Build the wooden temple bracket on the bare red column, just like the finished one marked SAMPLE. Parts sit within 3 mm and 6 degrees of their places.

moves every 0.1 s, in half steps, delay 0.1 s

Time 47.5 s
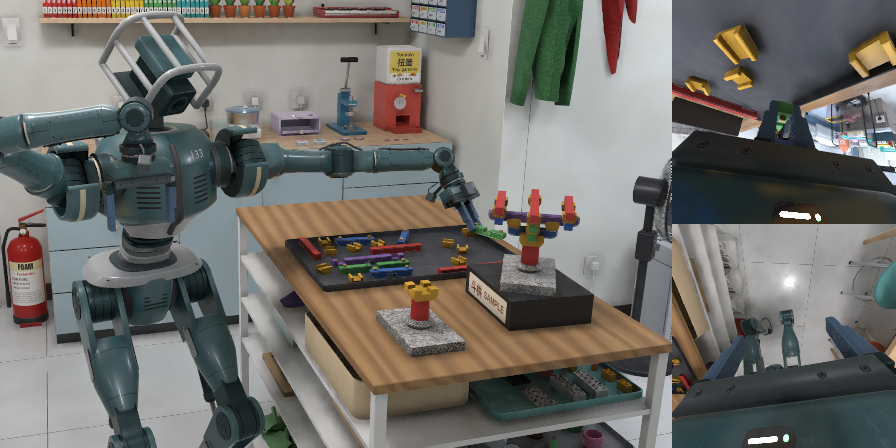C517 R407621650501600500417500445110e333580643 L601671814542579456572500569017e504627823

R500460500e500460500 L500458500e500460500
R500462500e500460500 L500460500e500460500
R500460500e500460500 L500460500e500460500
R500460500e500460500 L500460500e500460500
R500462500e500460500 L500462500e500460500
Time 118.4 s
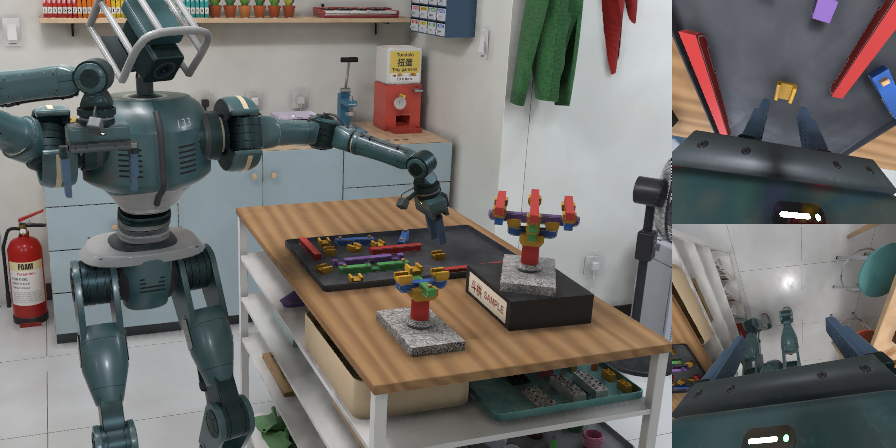C517 R392603638500600500410500456110e317561641 L571672786523597508469500595039e492606817

L500508497491500531500
L499510499493500524500
L499510501494500517500
L499514501
L500520500
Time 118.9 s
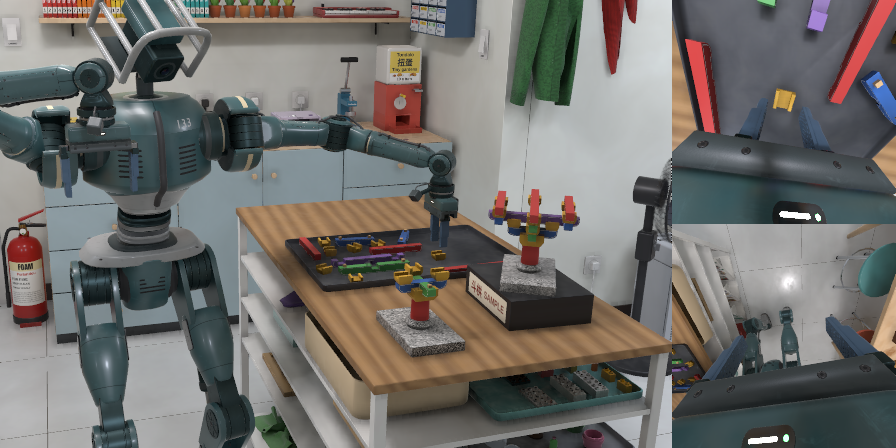C517 R392603638501600500410500456110e317561641 L571675786500600500469500595044e501606809

L501514501
hold
hold
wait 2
L500506500
L501514501
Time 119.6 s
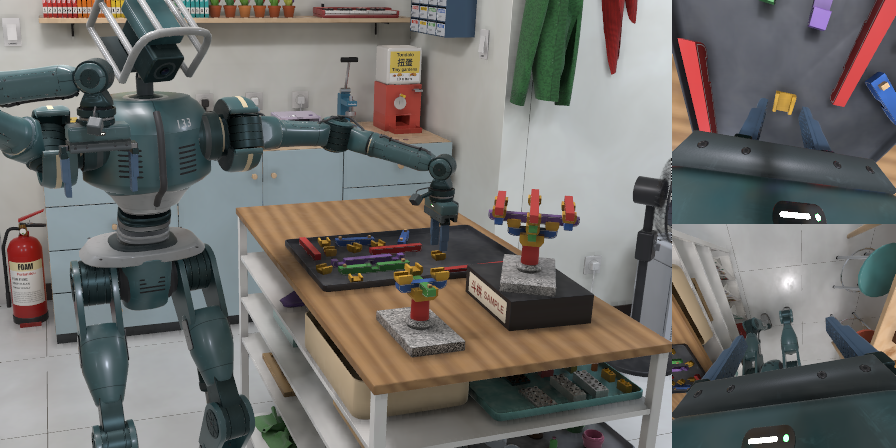C517 R392603638500600500410500456110e317561641 L571677786501600501469500595044e502606809

L503524500
L500528500
L500522500
L500516500
hold
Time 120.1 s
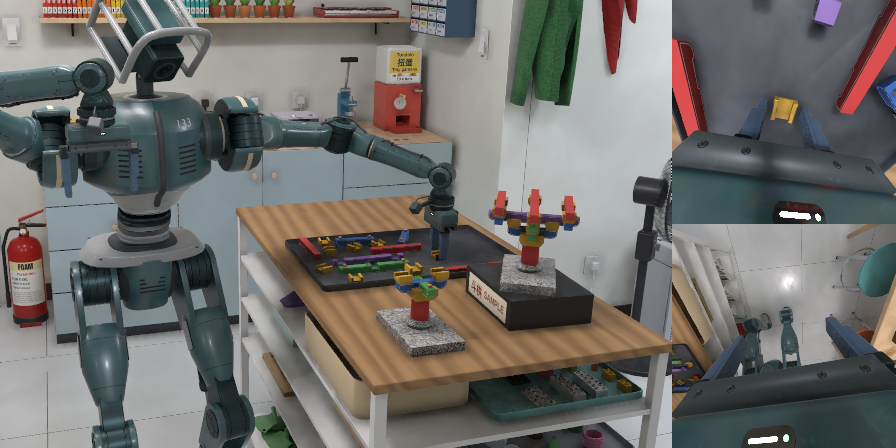C517 R392603638500600500410500456110e317561641 L572683786500600501469500595044e503606807

hold
L500500500500500500481
hold
hold
hold
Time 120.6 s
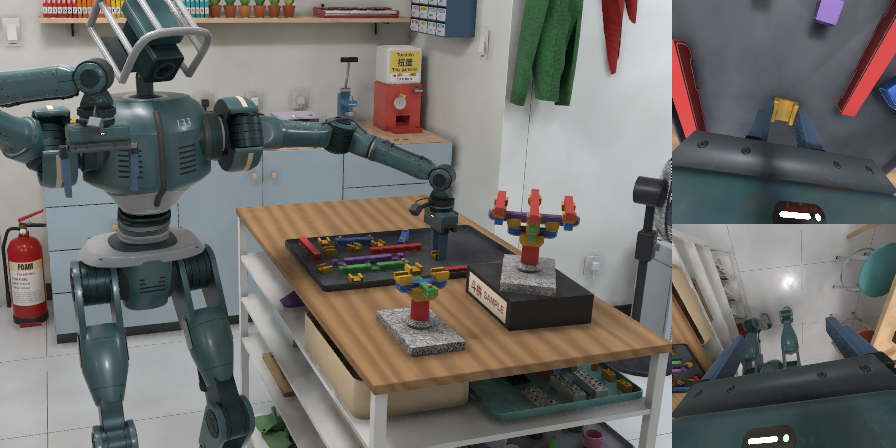C517 R392603638500600500410500456110e317561641 L572684786500600501469500595030e503606807

hold
L500500500500500500495
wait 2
L500486500
L497472497
L488458481499494501500e487500513
L475446460499486501500e484504515
L463448439501478501500
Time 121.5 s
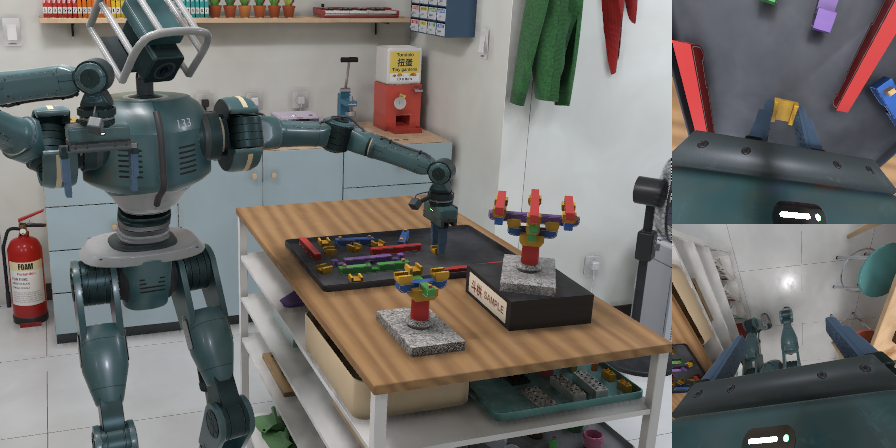C517 R392603638500600500410500456110e317561641 L570678785500600500467500594030e501606809

L455458421501470501500
L452466413499466501500
L454470409499466501500
L458470407500466503500
L461470405499464501500e526500472
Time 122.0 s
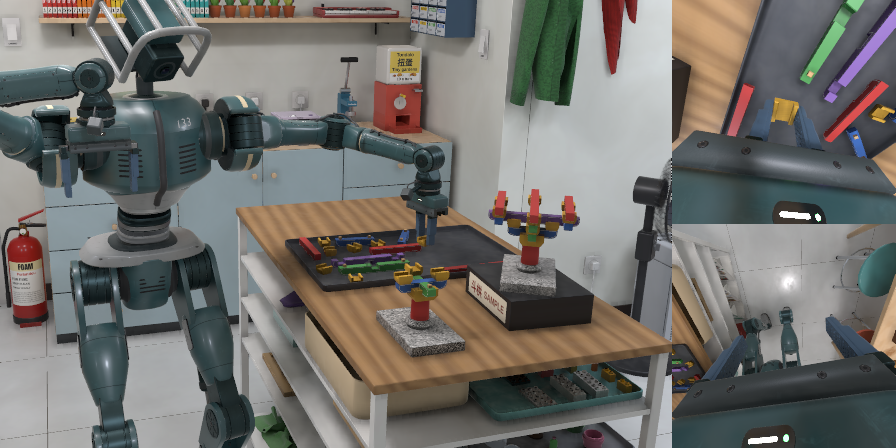C517 R392603638500600500410500456110e317561641 L559666763500600500442500582030e500605810

L463472405500464500500
L468470403500464500500
L472470402499464501500
L475470402499464501500
L479470401500464500500
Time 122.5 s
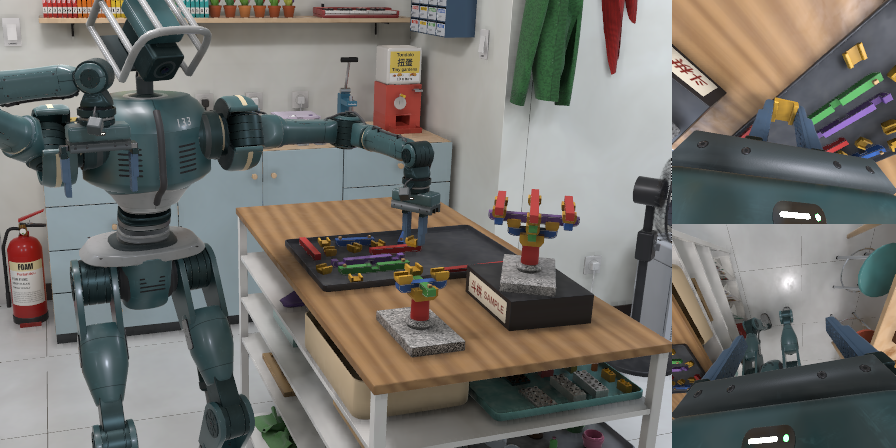C517 R392603638500600500410500456110e317561641 L549658737500600500418500558030e509602800

L483470399500464500500
L488470398499464501500
L490472398499464501500
L495474397500464500500
L498476397499466499500
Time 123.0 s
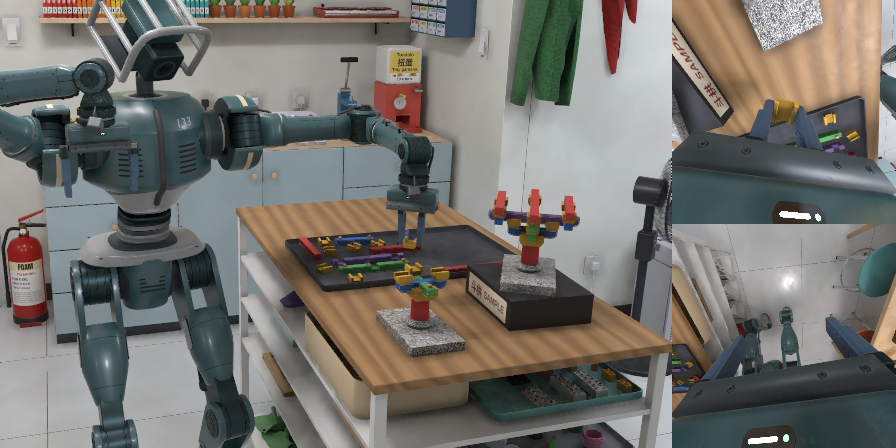C517 R392603638500600500410500456110e317561641 L545650708500600501404499526030e520594779

L503478397499466499500
L509482397500464500500e506472394
L510488396500466500500e498474391
L515492394499466499500e489484391
L519502398499468499500e482498387
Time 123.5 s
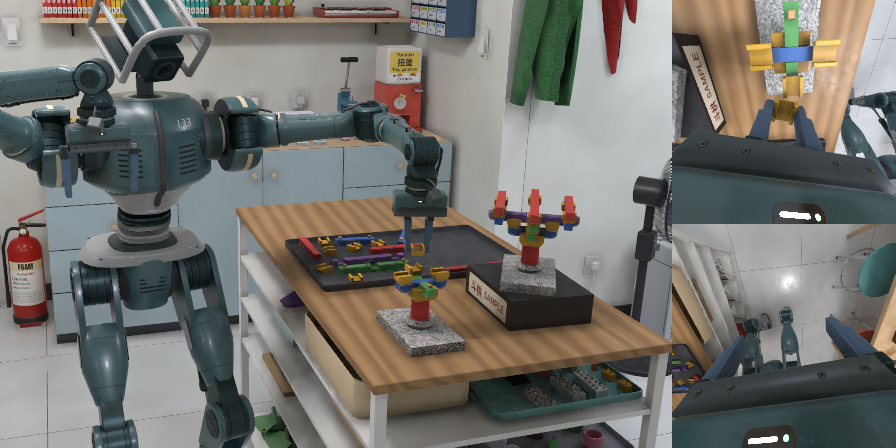C517 R392603638500600500410500456110e317561641 L546645679499600501400499493030e523587750

L520512406499470499500e474506389
L517522428499478499500e473512412
L512528455499488499500
L509526480499494499500
L504520496
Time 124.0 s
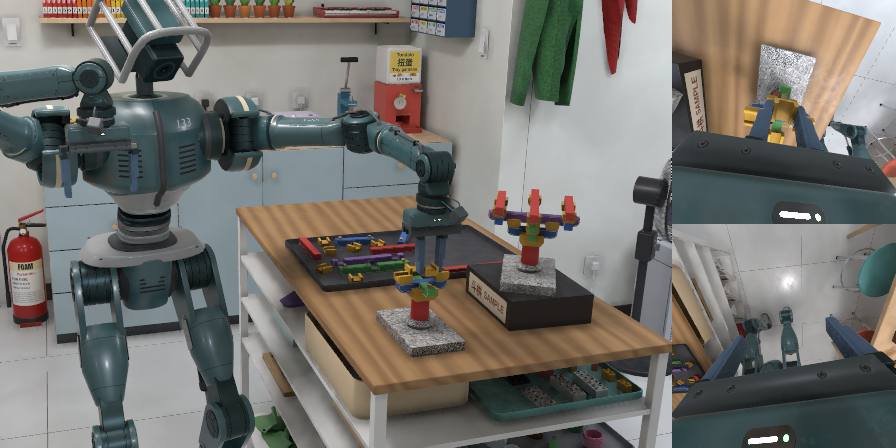C517 R392603638500600500410500456110e317561641 L550649657500600501405500469030e517588724

hold
hold
hold
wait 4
L501504499
L501508499
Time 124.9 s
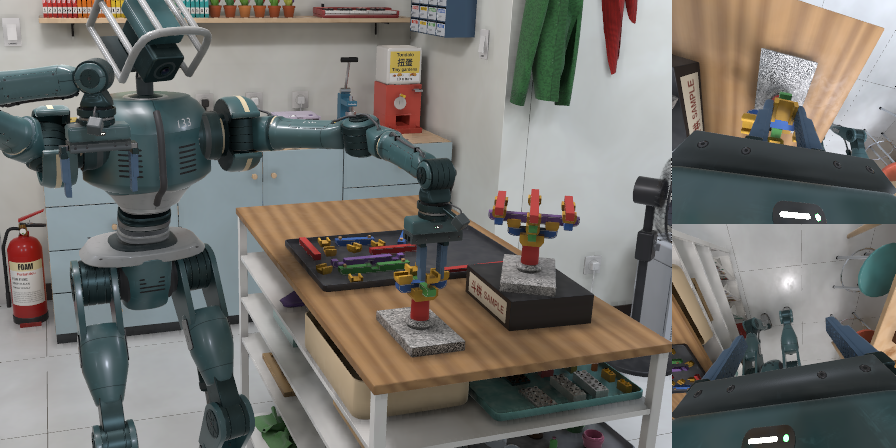C517 R392603638500600500410500456110e317561641 L551651657500600500405500469030e516590723

L499508499501498501500
L499506499
L500506500
L500508500
L500508500
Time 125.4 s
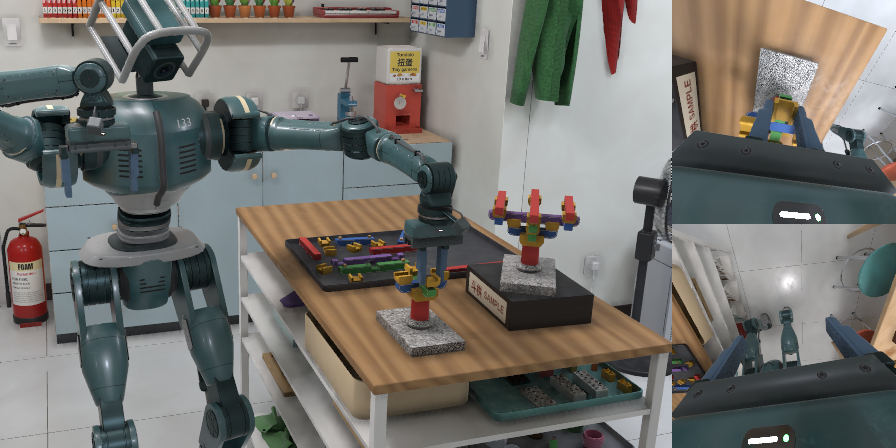C517 R392603638500600500410500456110e317561641 L551653656499600501405500468030e516591722

L500508500
L500506500
hold
hold
hold
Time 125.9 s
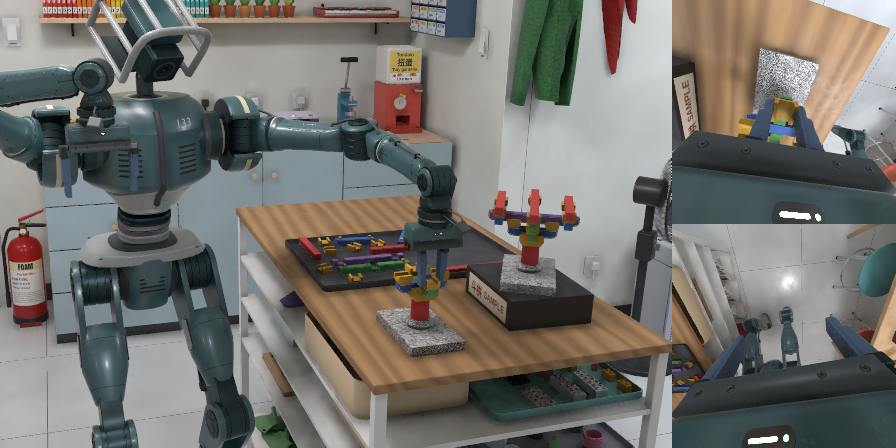C517 R392603638500600500410500456110e317561641 L551655656500600501405500468030e516592722

hold
L499502501500502500510
hold
hold
hold
L500494500
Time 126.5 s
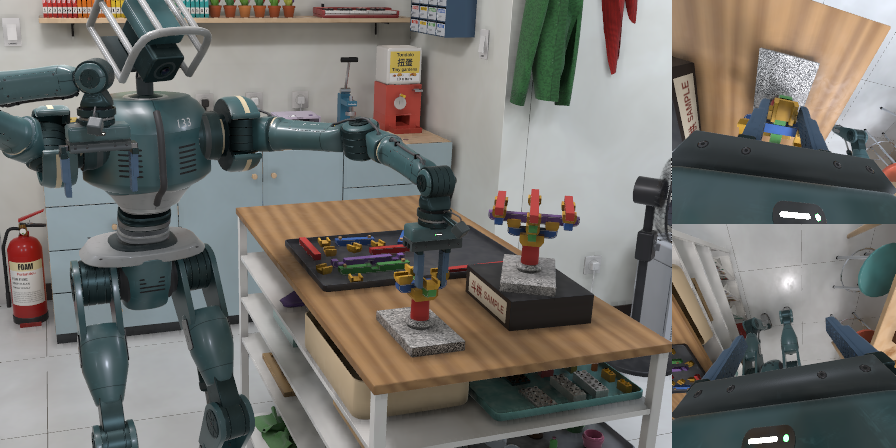C517 R392603638500600500410500456110e317561641 L551655657500600501405500469040e516592722

L500484500
L499470504500498500500
L496458513
L490458532500490500500
L481470558500478500500
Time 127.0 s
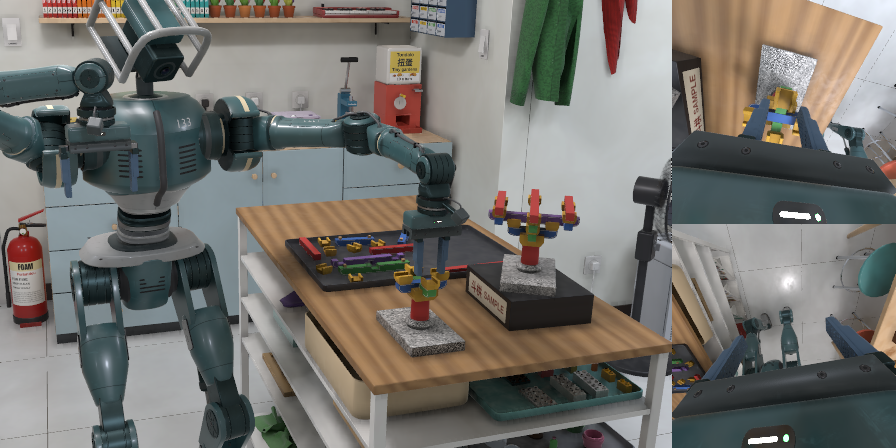C517 R392603638500600500410500456110e317561641 L550647659500600501406500467040e517589724

L475484575500472500500e525482595
L470492582500468500500e519486598
L469502583501466501500
L470514584501466501500
L472528580501466501500
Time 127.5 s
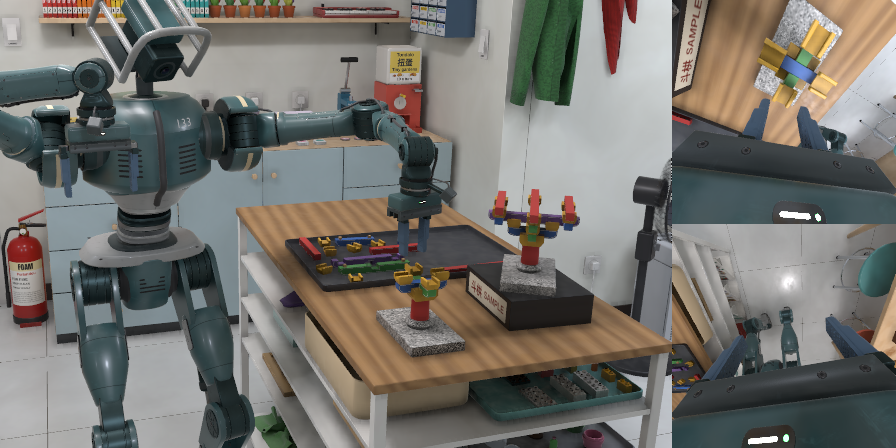C517 R392603638501600500410500456110e317561641 L542645680500600500419500441040e523586749

L472542574501468501500
L475554569500468500500
L479562562500466500500
L481564552501468501500
L484562544501472501500
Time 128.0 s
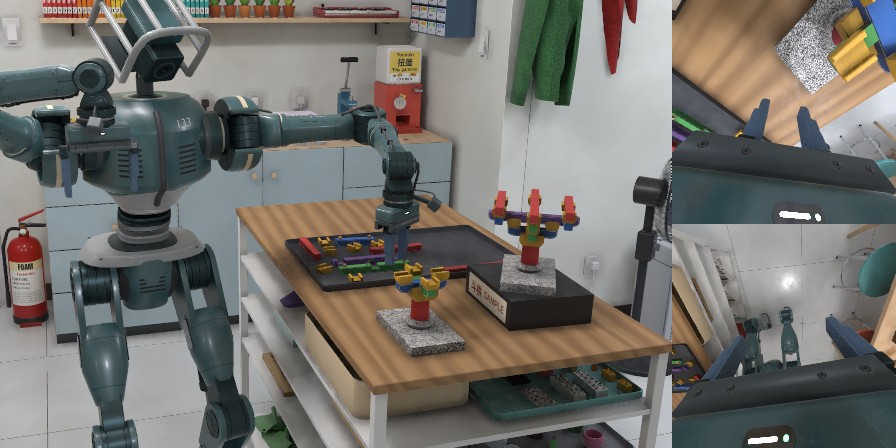C517 R392603638500600500410500456110e317561641 L536658699500600500442501419040e522592770

L488550531500478500500
L491534520500486500500
L497518511500494500500
L499508504
hold
